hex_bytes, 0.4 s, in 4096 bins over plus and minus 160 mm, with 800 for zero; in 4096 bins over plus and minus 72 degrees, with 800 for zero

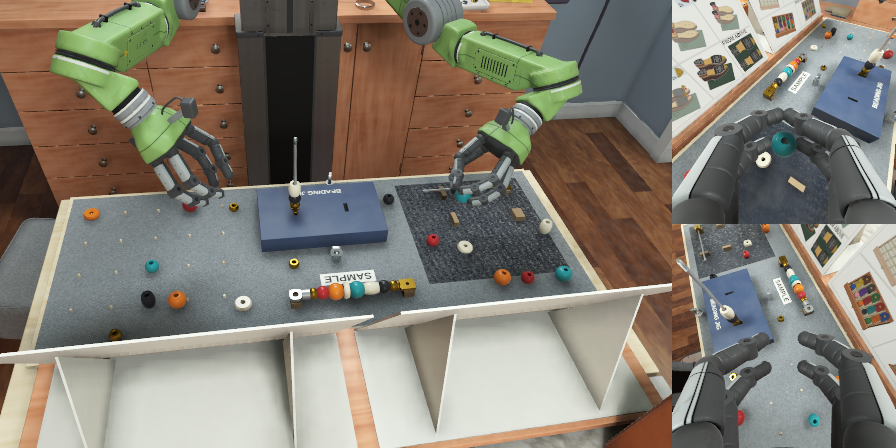R -163 573 641, 64 76 -12, -19 0 -98, 30, tips 18 -23 147, 18 23 147, -18 23 147, -18 -23 147. L 266 619 711, -62 58 -53, -65 0 76, 0, tips 18 6 146, 18 -7 146, -18 -20 147, -18 21 146. Base. Camera 757, 4 71 70, 100 -6 0

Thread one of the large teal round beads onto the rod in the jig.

800800800800800800C3B800800800800800800800800800800800800B9BAE995F75E7FE869FFF800800800800800800800800800800800800800800800
